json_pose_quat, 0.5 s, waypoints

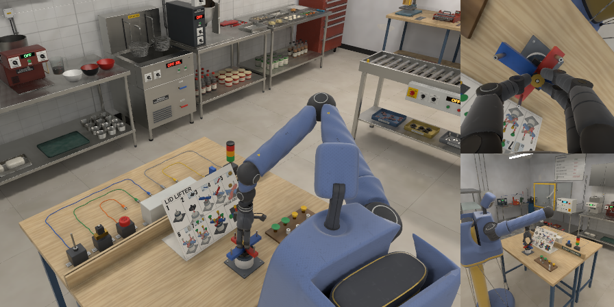R 530 -37 133, -1 1 -100, -73 68 1, 17, tips 0 -22 176, 15 15 177, -15 19 178. Base. Camera -508 672 1372, 72 -44 -53, -53 -85 -1
{"arm": {"position": [0.530, -0.037, 0.133], "rotation": [0.002, 0.397, -0.918, -0.006], "gripper": 0.017, "thumb": [0.000, -0.022, 0.176], "index": [0.015, 0.015, 0.177], "middle": [-0.015, 0.019, 0.178]}, "base": [0.000, 0.000, 0.000]}

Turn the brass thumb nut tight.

{"arm": {"position": [0.530, -0.034, 0.134], "rotation": [-0.003, 0.011, -1.000, -0.010], "gripper": 0.002, "thumb": [0.000, 0.003, 0.165], "index": [0.015, -0.002, 0.170], "middle": [-0.015, -0.004, 0.169]}}
